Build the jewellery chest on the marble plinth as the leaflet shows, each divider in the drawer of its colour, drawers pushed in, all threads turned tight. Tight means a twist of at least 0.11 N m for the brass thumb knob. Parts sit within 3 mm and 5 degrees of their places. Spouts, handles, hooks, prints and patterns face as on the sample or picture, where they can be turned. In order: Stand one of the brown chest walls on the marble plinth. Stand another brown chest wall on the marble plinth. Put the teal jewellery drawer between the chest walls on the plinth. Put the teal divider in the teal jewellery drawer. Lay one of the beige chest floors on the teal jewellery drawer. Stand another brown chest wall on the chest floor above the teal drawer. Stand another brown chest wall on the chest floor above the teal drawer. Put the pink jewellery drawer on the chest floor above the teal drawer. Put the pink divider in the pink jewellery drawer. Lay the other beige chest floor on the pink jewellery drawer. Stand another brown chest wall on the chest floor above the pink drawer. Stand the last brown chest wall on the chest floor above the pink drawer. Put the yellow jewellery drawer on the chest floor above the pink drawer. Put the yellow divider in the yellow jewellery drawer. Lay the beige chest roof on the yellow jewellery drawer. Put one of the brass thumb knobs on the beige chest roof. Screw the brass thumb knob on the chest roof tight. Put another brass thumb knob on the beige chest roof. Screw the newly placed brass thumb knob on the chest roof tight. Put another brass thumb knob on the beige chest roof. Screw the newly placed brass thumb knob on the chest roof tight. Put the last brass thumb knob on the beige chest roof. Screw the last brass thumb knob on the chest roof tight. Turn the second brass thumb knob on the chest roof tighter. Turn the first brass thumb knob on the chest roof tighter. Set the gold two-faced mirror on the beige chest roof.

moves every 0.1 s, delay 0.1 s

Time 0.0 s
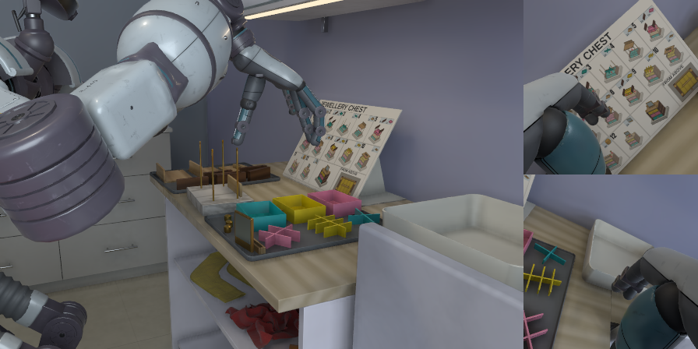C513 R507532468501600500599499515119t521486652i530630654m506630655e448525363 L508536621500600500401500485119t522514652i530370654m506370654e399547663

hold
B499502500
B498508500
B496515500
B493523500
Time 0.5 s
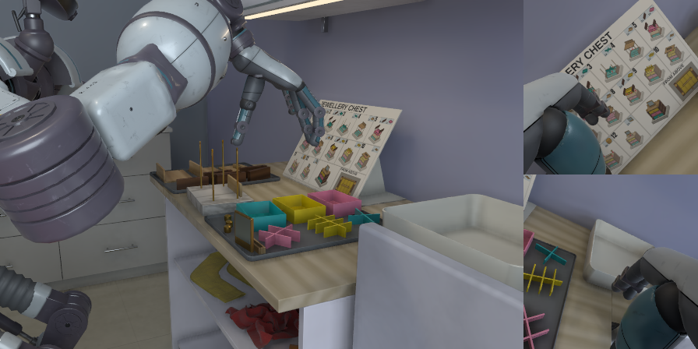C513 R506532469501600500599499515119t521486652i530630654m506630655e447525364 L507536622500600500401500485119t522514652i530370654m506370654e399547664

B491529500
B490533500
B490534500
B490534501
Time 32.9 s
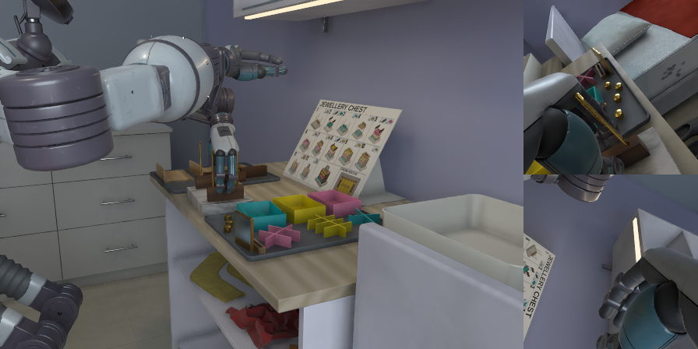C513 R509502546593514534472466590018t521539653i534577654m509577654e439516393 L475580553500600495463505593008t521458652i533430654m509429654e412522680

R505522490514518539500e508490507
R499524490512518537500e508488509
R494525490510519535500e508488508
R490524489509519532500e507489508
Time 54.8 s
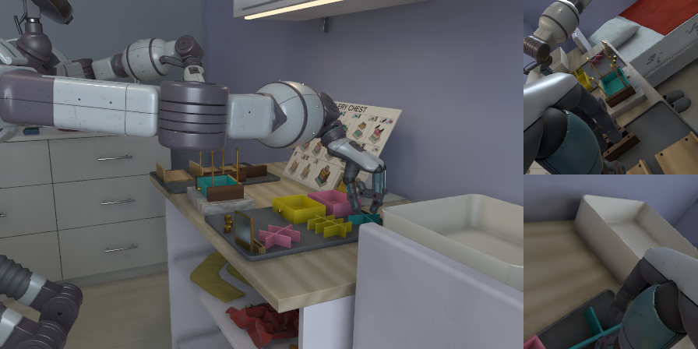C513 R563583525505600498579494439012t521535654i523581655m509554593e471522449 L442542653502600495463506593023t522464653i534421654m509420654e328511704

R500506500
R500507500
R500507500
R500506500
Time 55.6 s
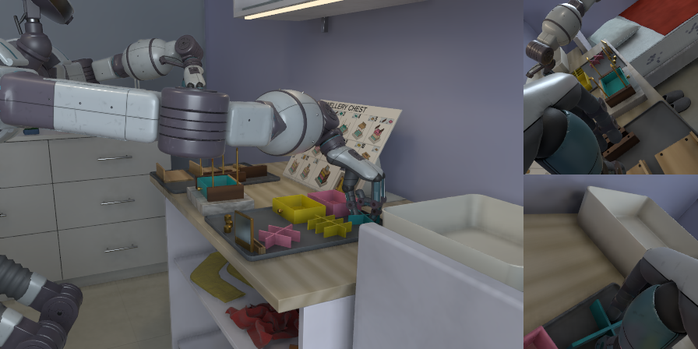C513 R563588525505600498579494439012t521535654i523581655m509554593e471525449 L442542653502600495463506593023t522464653i534421654m509420654e328511704

hold
Rt500503500i500499500
Rt500506500i500496500
Rt500507500i500495500
Rt500506500i501495500
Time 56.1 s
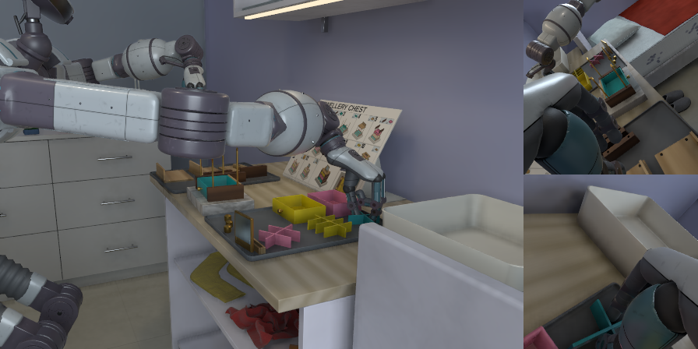C513 R564588525505600498579494439007t521539654i523579655m509554593e471525450 L442542653502600495463506593023t522464653i534421654m509420654e328511704

Rt500506500i501495500
Rt500506500i501495500
Rt500504499i500496499
Rt501509496i501490496m500500497
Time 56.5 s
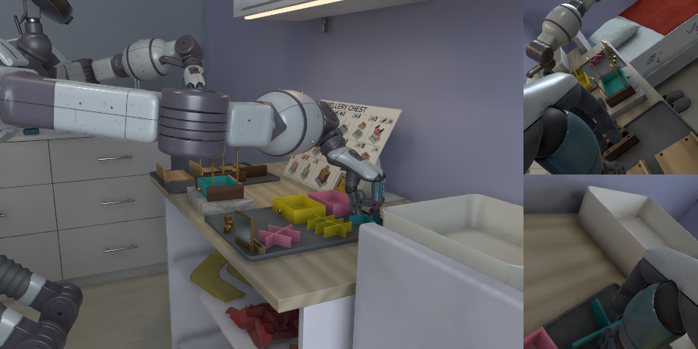C513 R564588525505600498579494439000t521544654i524575656m509554593e471525450 L442542653502600495463506593023t522464653i534421654m509420654e328511704

R500501500t502515494i502485494m500499496
Rt502516494i503485495m500499496
Rm500500496
Rm500500496
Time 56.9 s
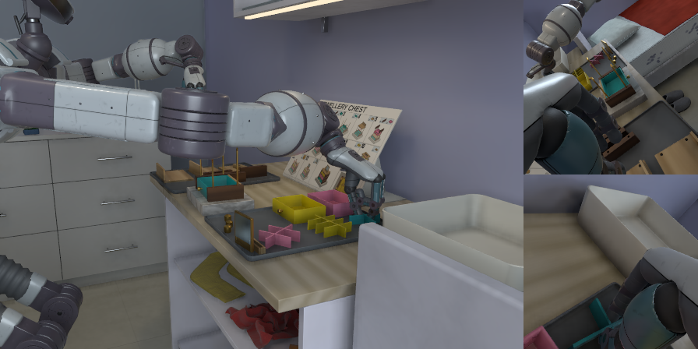C513 R564588525505600498579494439000t521546653i525573654m509553589e471525450 L442542653502600495463506593023t522464653i534421654m509420654e328511704

Rm500500496
hold
R500494500m500500496
R500487500
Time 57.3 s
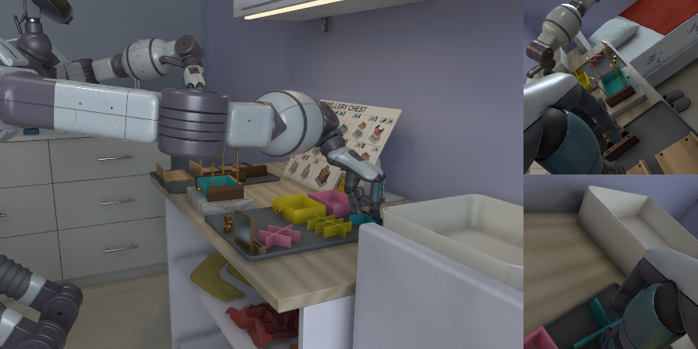C513 R563588525505600497579494439000t521546653i525573655m509554584e471525450 L442542653502600495463506593023t522464653i534421654m509420654e328511704

R498476501m500500496e500486497
R494469503e501482498
R488458507m500501498e499479495
R481451510e500477497
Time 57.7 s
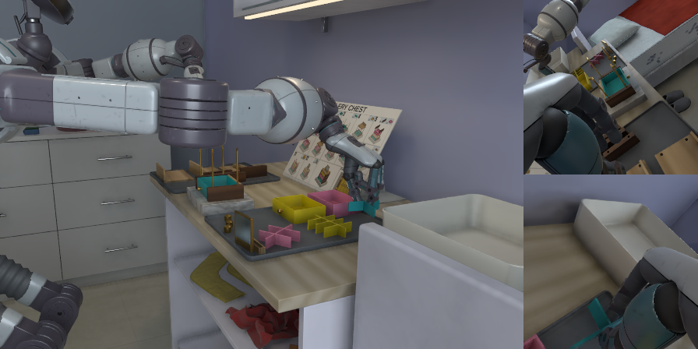C513 R562578526506600498579494439000t521546653i525573655m509554580e471520449 L442542653502600495463506593023t522464653i534421654m509420654e328511704

R472445514500499501500t503514496m500502499e499474496
R464444518500498502500e499474497
R457446522501498502500e499475499
R451452525501498502500e499467503
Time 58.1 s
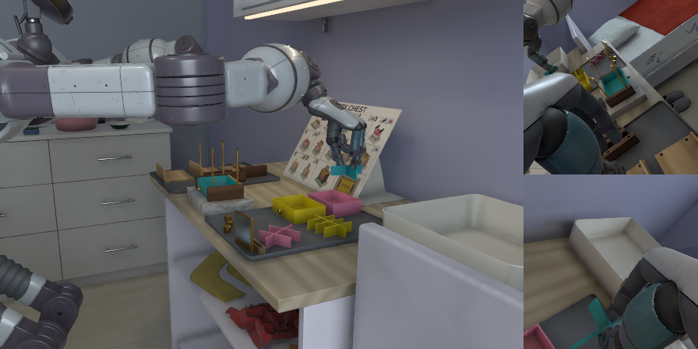C513 R550556532505600498580495440000t522546653i525573655m509556579e471510447 L442542653502600495463506593023t522464653i534421654m509420654e328511704

R448460526500498503500e496448505
R446468527500498503500e492434508
R446477527500499503500e491438512
R445486527501499503500e491449514
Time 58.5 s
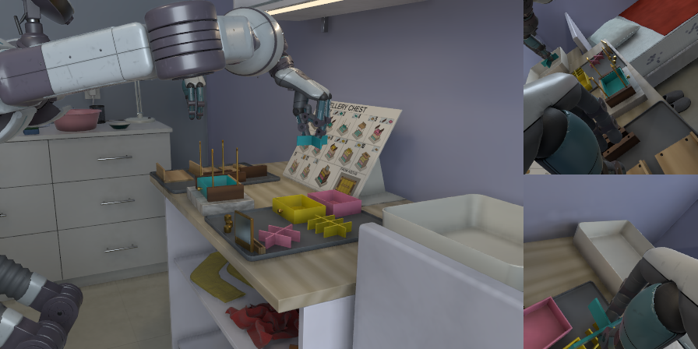C513 R528541542504600499582497442000t522546653i525573655m509556579e469492448 L442542653502600495463506593023t522464653i534421654m509420654e328511704

R446493526501498503500e493463514
R446498526501498503500e497478516
R446501527500498504500e499484519
R446501528500498504500e497478523
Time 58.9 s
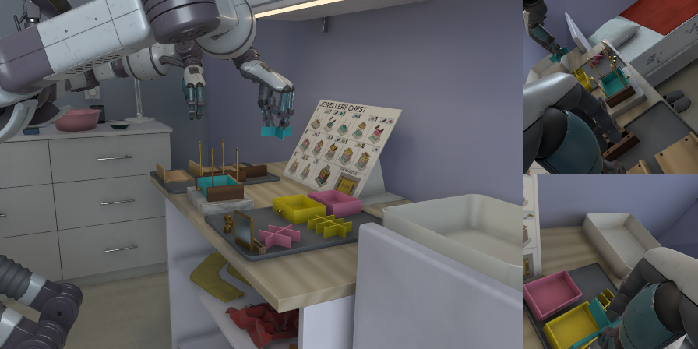C513 R503538554500600501583500444000t522546653i525573655m509556579e466474455 L442542653502600495463506593023t522464653i534421654m509420654e328511704

R446502527500498503500e497479524
R447503526501498502500e499487525
R452508524501499503500e503498524
R457512521500499503500e504502525
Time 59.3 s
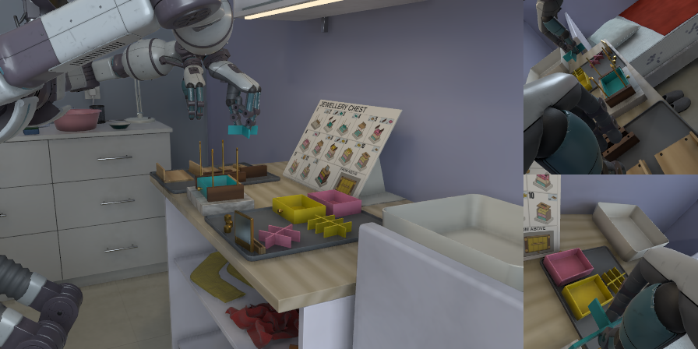C513 R484539563499600501584502447000t522546653i525573655m509556579e465468463 L442542653502600495463506593023t522464653i534421654m509420654e328511704

R465519518500499502500e505506523
R472525514500499502500e505508520
R481530510e506511515
R488534506e502501513
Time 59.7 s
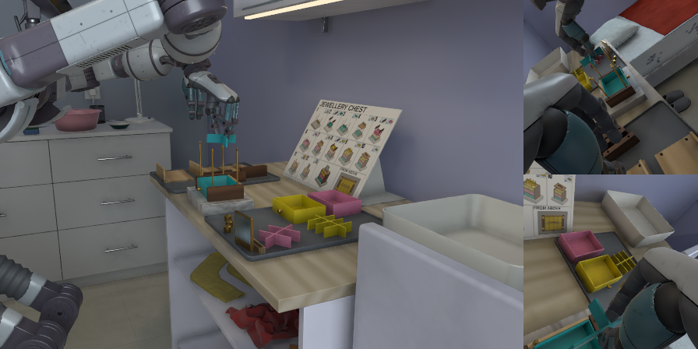C513 R471547570496600501585504447000t522546653i525573655m509556579e467470472 L442542653502600495463506593023t522464653i534421654m509420654e328511704

R494537502e501501512
R498536501t504514495i501486495e503506508
R499533500e506516506
R500529500501499500500e505515504
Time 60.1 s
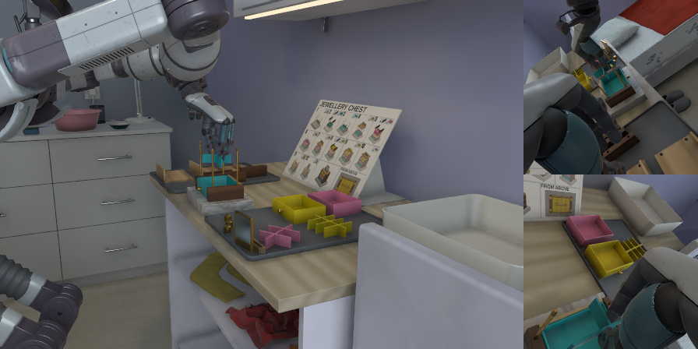C513 R468562571495600501585505448000t522546653i524573654m509556579e468472477 L442542653502600495463506593023t522464653i534421654m509420654e328511704

R500522500
R500516500
R500509500
hold
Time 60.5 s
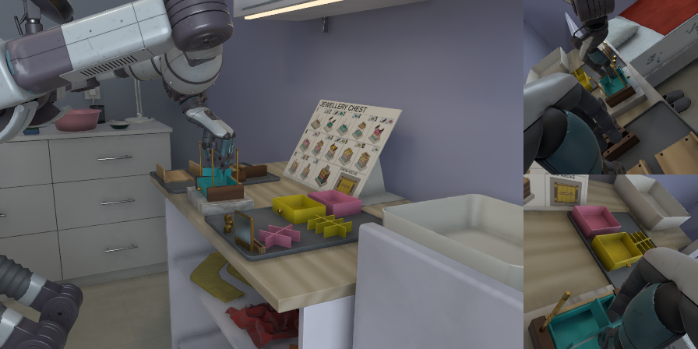C513 R468571571495600502585505448000t522545653i524573654m509556579e470477479 L442542653502600495463506593023t522464653i534421654m509420654e328511704

hold
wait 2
R500501500500499500500
R501502500500498501500
R501503499500497501500
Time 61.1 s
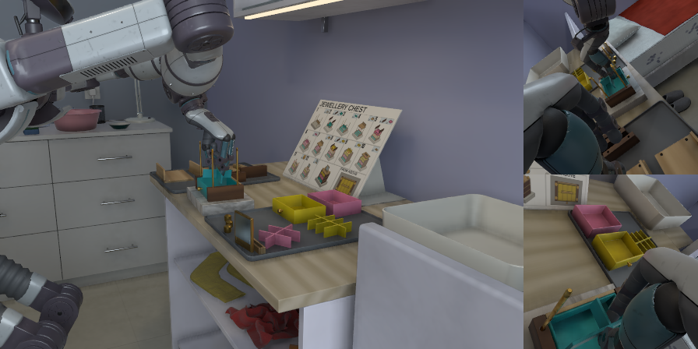C513 R468571571496600502586505449000t522545653i524573654m509556579e470478479 L442542653502600495463506593023t522464653i534421654m509420654e328511704

R501503499
R501503499500498500500
R502504499
R502505499
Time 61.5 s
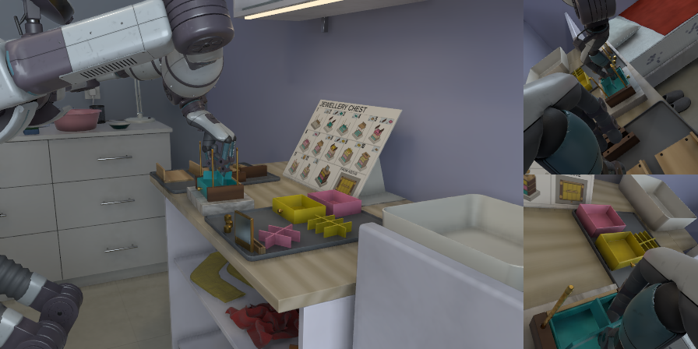C513 R469572571495600502587506452000t522545653i524573654m509556579e470479478 L442542653502600495463506593023t522464653i534421654m509420654e328511704

R501505499
R500504500500500498500
R499503500499500496500
R499503501498500495500
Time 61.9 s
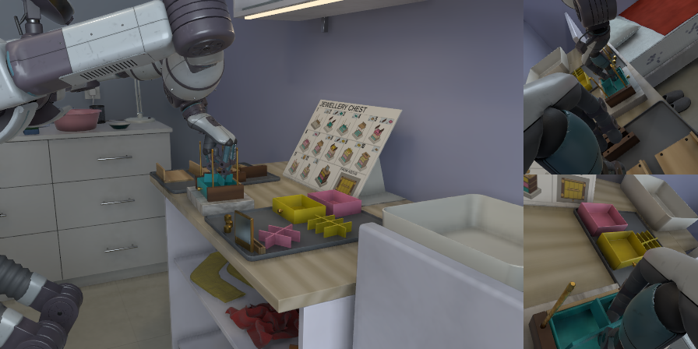C513 R469574571495600502588505452000t522545653i524573654m509556579e471480478 L442542653502600495463506593023t522464653i534421654m509420654e328511704

R498503501498500495500
R498503501498500494500
R498503501498500495500
R499502501499500496500e498495511
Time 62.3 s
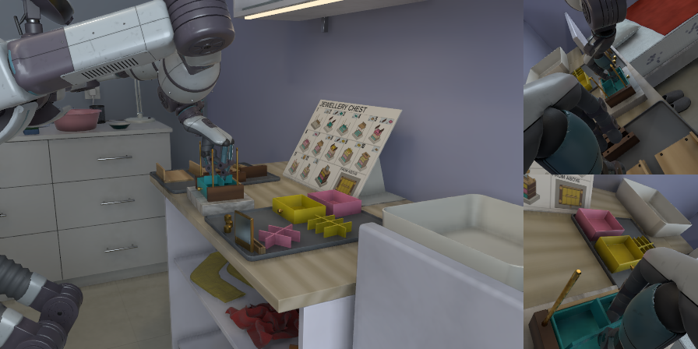C513 R469576571503600499588497452000t522545653i524573654m509556579e470480482 L442542653502600495463506593023t522464653i534421654m509420654e328511704

Re499497505
hold
hold
hold
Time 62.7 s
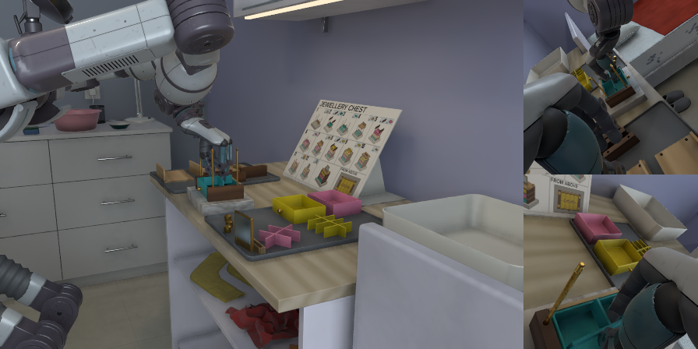C513 R469576571506600499587494452000t522545653i524573654m509556579e470479485 L442542653502600495463506593023t522464653i534421654m509420654e328511704

R500504500
R500508500499500500500
R500510499
R500509499
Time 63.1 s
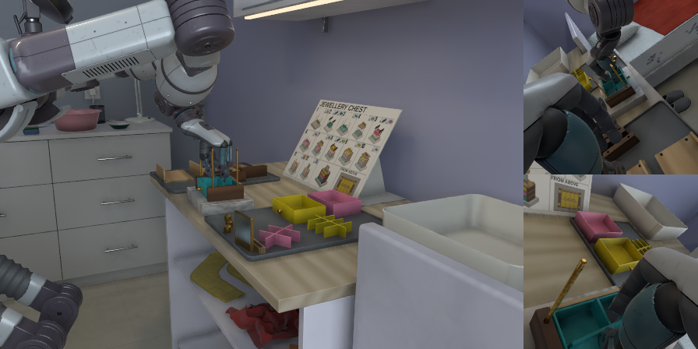C513 R469577571506600498587494452000t522545653i524573654m509556579e470480485 L442542653502600495463506593023t522464653i534421654m509420654e328511704

R499509500
R499509500500499500500
R500506500
hold
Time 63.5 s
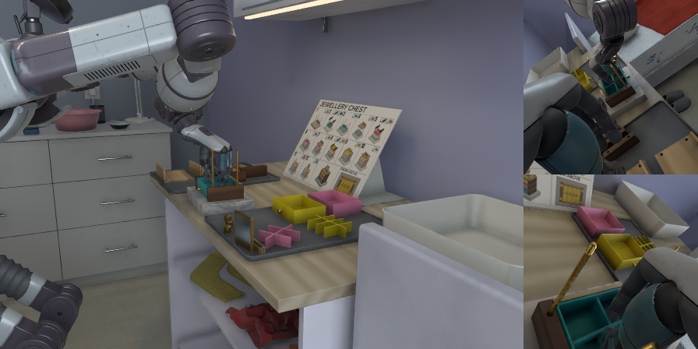C513 R469581571506600498588493452000t522545653i524573654m509556579e471482486 L442542653502600495463506593023t522464653i534421654m509420654e328511704

hold
Rt502511497i502489497 L500503500500505500500t500499500i500501500m500501500
R500500500t501504499i501496499 L501505500500510500500t500498500
Rt500499500i500501500 L501510500500516500500t500493498i500503499m500503499
